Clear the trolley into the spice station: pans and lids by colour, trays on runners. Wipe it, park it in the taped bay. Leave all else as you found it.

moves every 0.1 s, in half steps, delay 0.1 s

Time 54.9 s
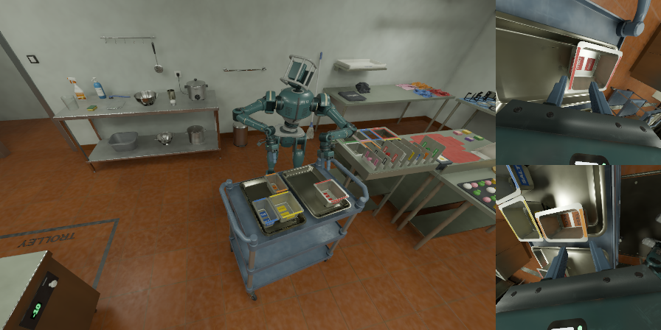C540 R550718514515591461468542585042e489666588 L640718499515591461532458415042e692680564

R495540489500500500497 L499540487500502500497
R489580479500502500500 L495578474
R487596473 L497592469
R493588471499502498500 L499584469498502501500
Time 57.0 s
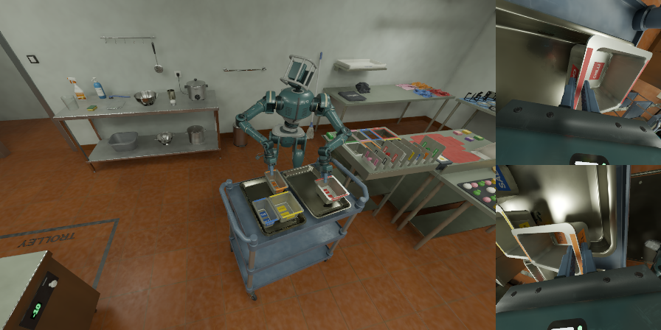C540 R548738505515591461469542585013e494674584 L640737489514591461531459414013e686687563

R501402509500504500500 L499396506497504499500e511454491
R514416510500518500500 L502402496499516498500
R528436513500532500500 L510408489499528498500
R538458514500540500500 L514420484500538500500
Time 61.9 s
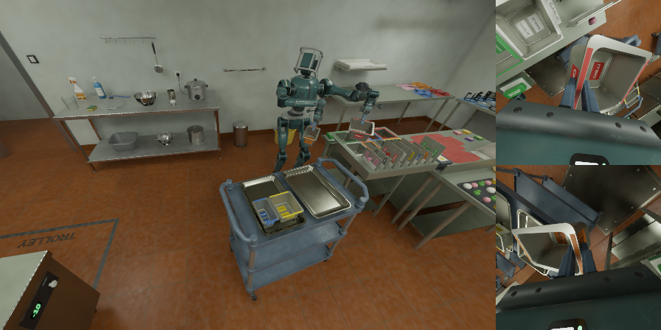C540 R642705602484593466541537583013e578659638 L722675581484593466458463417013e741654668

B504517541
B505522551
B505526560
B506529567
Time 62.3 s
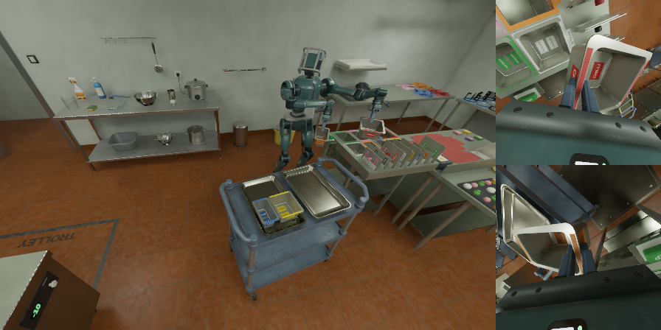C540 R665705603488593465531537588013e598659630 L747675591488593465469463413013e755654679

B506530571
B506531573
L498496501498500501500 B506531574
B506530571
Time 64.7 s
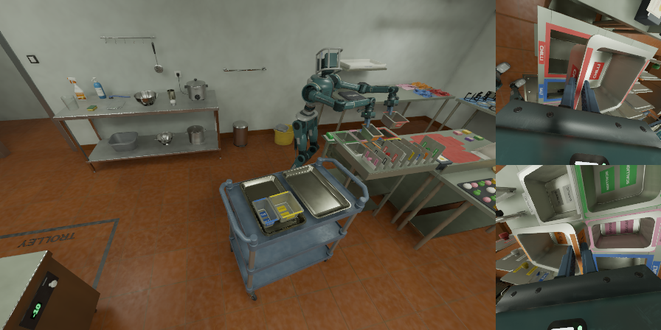C540 R770711628507593464483537591013e693661631 L838701674507593463518462409013e803670760

R552546445497498499500 L500592519e500536526
R533560469 L498584516
R513574494 L497582514
R503578508499500498500 L498578511
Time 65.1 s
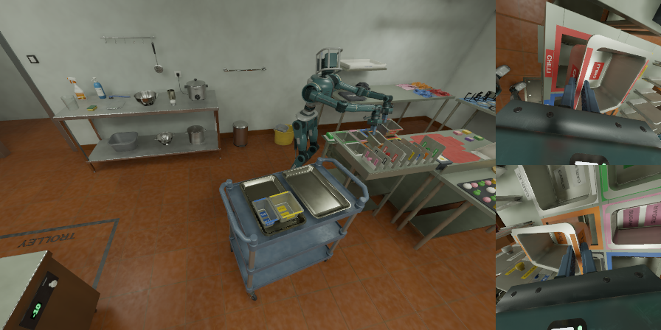C540 R780722616506593464482537591013e702667638 L838722678507593463518462409013e803680766

R499574510e501534509 L498574511
R498550508e502518506 L498548508
R498522504500500500529 L499522506500500500529
R498506501
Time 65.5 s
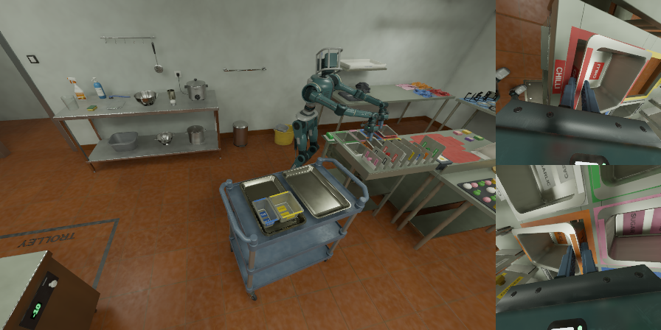C540 R781738618507593463482537591013e703674640 L838738680507593463518462409013e801686768

hold
hold
L499500498
hold
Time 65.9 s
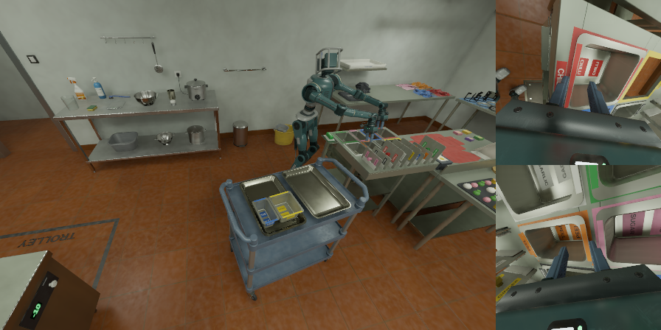C540 R780738618507593463482537591042e703675640 L838738680507593463518463409041e801687768

R498498501 L500498500
R499484506 L499486506
R499468510 L498468511
R498462511 L497462514
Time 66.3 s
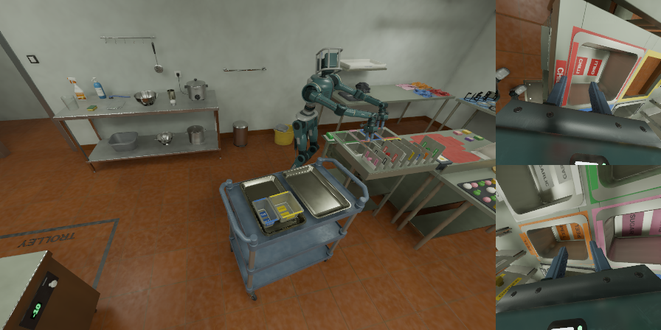C540 R780736619507593463482537591042e702673639 L837736680507593463518462409042e802685769

R495458515 L497458514
R492436522500498500500 L495436518502498499500
R482418524500494500500 L486416519500494500500
R451432513499482498500e449462454 L458434494500480500500
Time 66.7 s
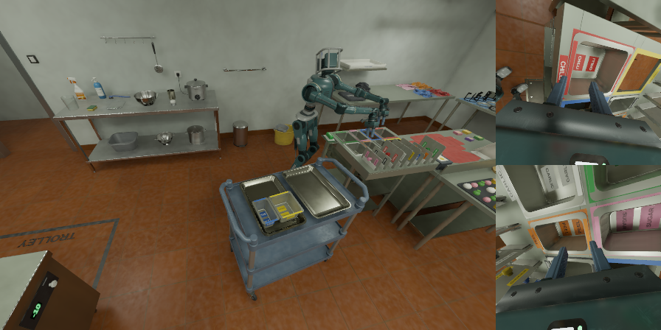C540 R779723623508593463481537591042e699667636 L836723684508593463519463409042e803681774

R422458498499468498500 L433466462499466498500
R405484485499460498500 L420490442499460498500
R403496482497458499500 L419502438497458499500
R401498483498458501500 L419504438497458499500
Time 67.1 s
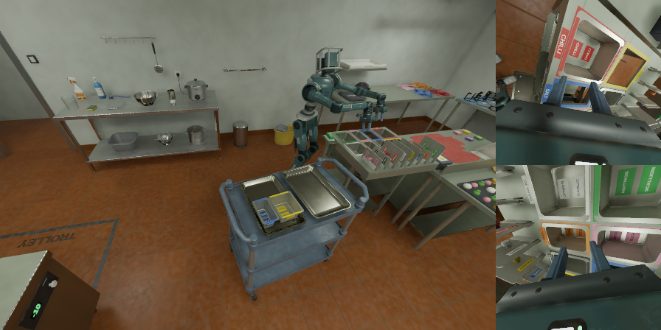C540 R765715623517592465463539584042e683663625 L824717678516592465538462416042e803680770

R402498485500458500500 L419504441497458499500
R402498485499456498500 L419504441496458498500
R401498483499456498500 L419504441498458497500e471502414
R404498484497458499500e372494504 L422504441499458498500
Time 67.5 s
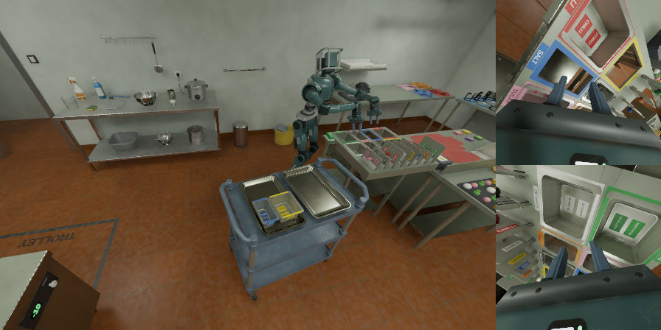C540 R743714619529591470438541567042e654663618 L806717664528591470562459433042e799683754

R415496486497464499500e390488514 L430502447497462499500
R447498491500476500500 L456502469497476499500
R479500497 L484502489
R496500500501498502500 L499502498
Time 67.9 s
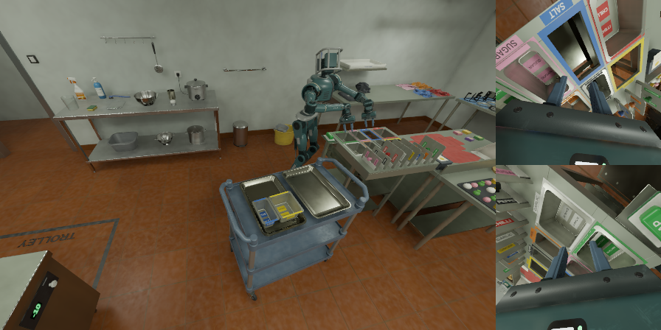C540 R725713616537590477423543548042e631662620 L791718653536590478577457452042e791683737

hold
R500500500
hold
hold
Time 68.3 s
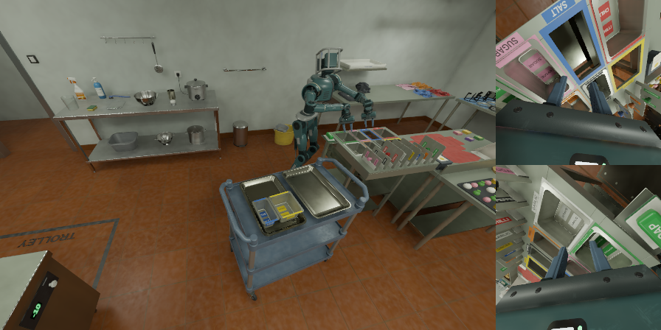C540 R724713616536591478423542547042e630662620 L791718653536590478577457452042e790683737

hold
hold
B499499498
B496495492
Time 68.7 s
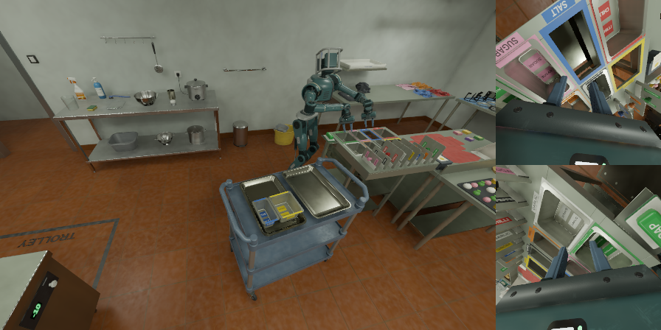C540 R724713616536591478423542547042e630662620 L791718653536590478577457452042e790683737

B491490484
B486485475
L494498499500498500500 B482481467
B478478460
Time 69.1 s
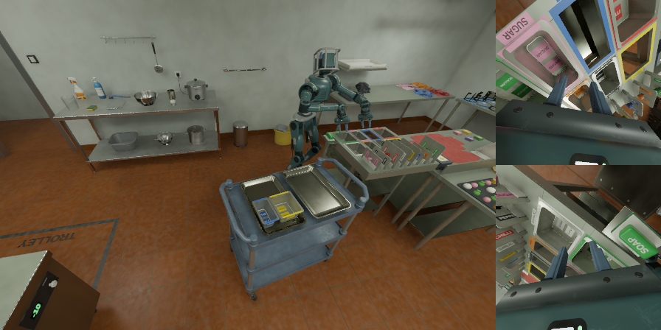C540 R710713614535591476426542552042e619662622 L778718646535591475574458448042e785683731

B475474453
B472471448
B469468444
B467467441
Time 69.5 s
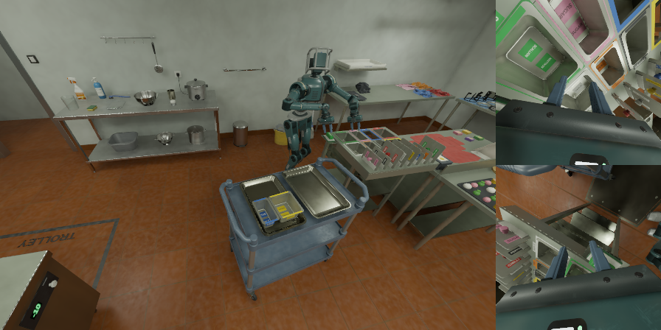C540 R673713610531591471434542563042e586662632 L745718632531591471566458438042e766683716

B467467439
B466466438
R500500500 B467467440
B469468443
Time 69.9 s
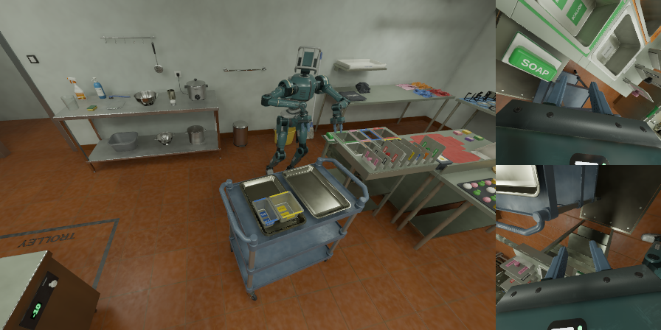C540 R626713614525591466447542574042e545662651 L701718622525591466553458426042e737683701

L503500501 B470470446
B472472449
B476475455
B480478462
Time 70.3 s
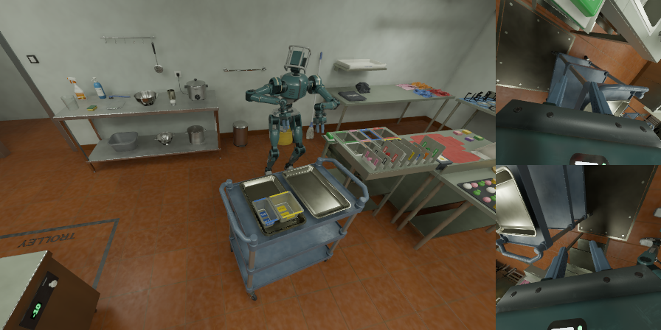C540 R586713625519591462460542581042e512662676 L662718620519591462540458419042e710683692

B484482469
B488487477
B492492485
hold
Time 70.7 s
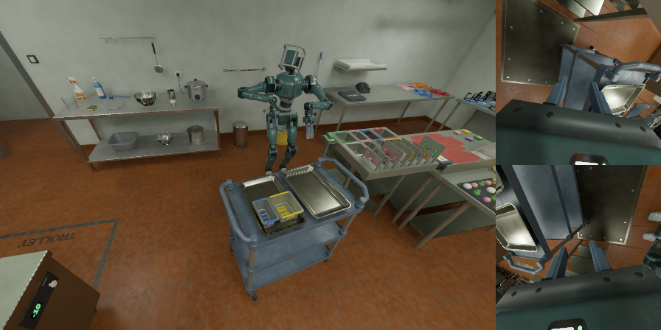C540 R566713633516591461468542585042e495662692 L641718622515591460533458416042e693683688

B502498500
B506496501
B510493500
B514489499
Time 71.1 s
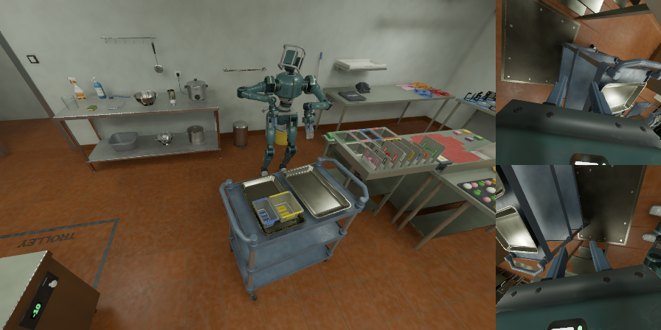C540 R565713631515591461468542585042e492662692 L640718620515591460533458416042e690683686

B518486499
B522484499
B526481499
B529478500
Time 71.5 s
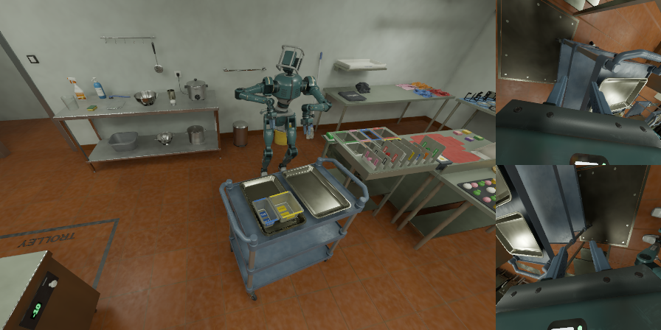C540 R559713621515591460468542585042e486662681 L634718609515591460532458415042e684683675

B532475500
B536473499
B539471499
B542469499
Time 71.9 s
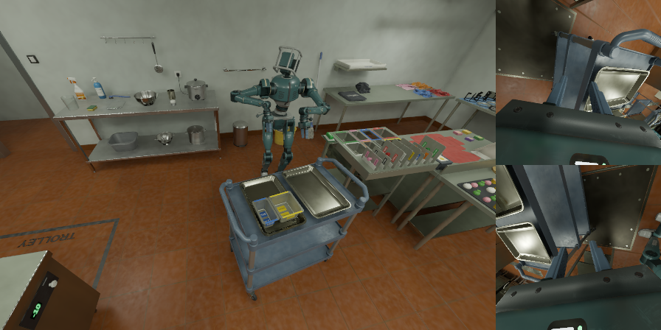C540 R550713606515591460468542585042e480662669 L625718594515591460532458415042e678683662

B544467499
B546466499
B547465499
B549463499
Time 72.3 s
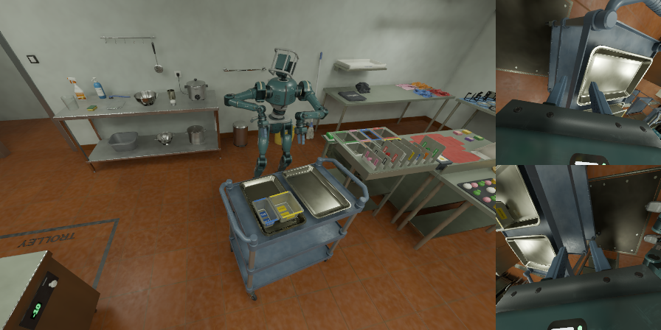C540 R537713581515591460469542585042e465662642 L611718569515591460532458415042e663683635

B551462499
B551463499
B552462499
B552461499
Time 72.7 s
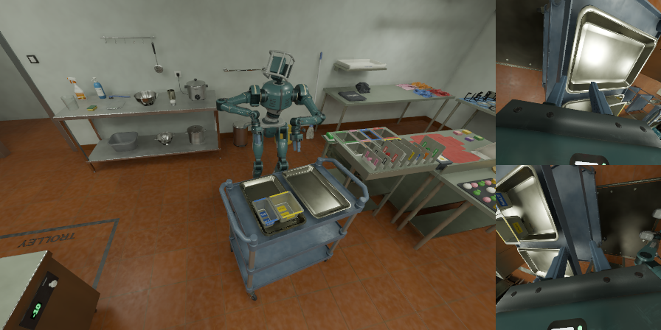C540 R524713560515591460469542585042e454662624 L599718547515591460532458415042e652683616

B552461499
B551462499
B550463499
B549464499
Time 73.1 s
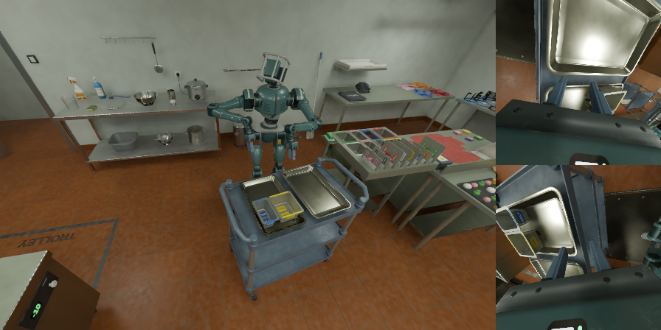C540 R510713534515591460469542585042e441662599 L585718522514591460531458415042e638683590

B547465499
B545466499
B542468499
B540470499
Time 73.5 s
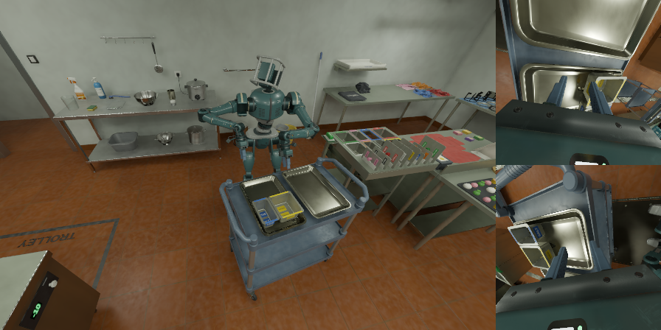C540 R497714512515591461469542585042e427662576 L572718499514591460531458415042e625683567

B538472499
B535474499
B532476499
B528479499
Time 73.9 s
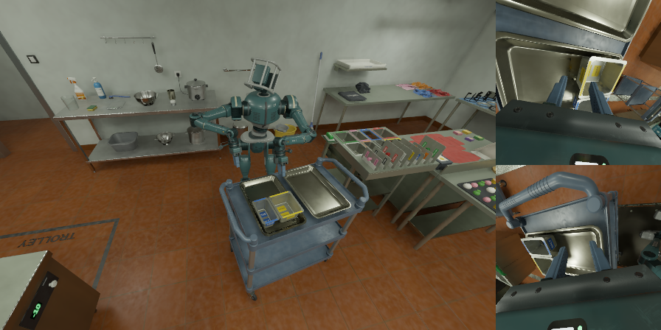C540 R487714494514591460470542585042e417662558 L562718481514591460531458415042e615683548

B525482500
B521485500
B517487500
B513490499
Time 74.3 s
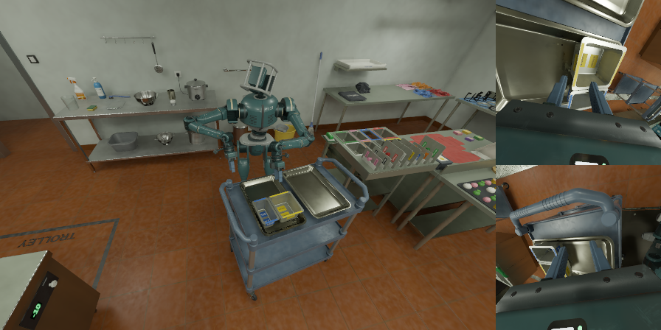C540 R481714482514591460470542586042e410662546 L555718469514591460531458415042e608683536

B508494499
B504497500
hold
hold
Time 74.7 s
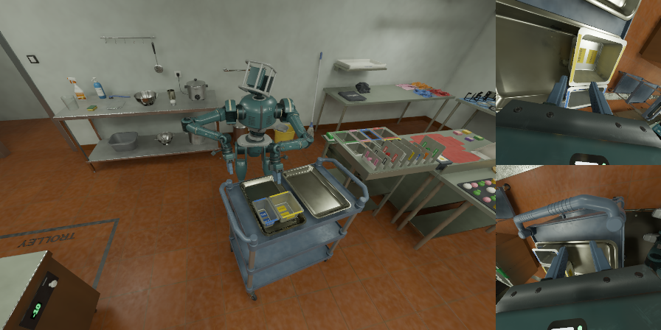C540 R478713479514591460470542586042e407662541 L553718466514591460531458415042e605683531

hold
hold
L510540493500500500497
L521578484500498500500
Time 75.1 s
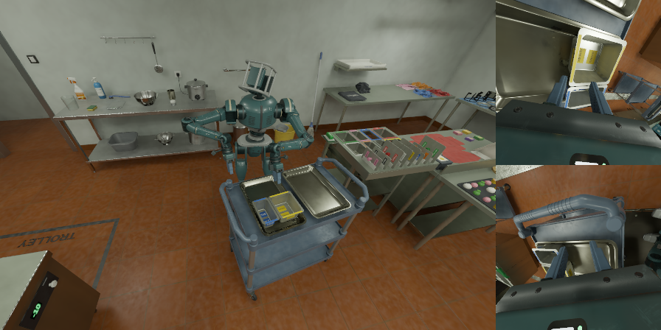C540 R478713479514591460470542585042e407662541 L553719466514590460531457415042e605683531

L524590482
L521586481
L516576478
L511564476500500500500
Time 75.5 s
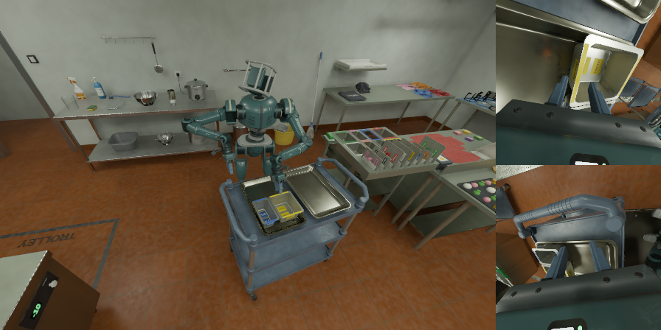C540 R478713479514591460470542585042e407662541 L559740461515591460532458415039e605692534

L508542483
L505522490
L502508496
hold
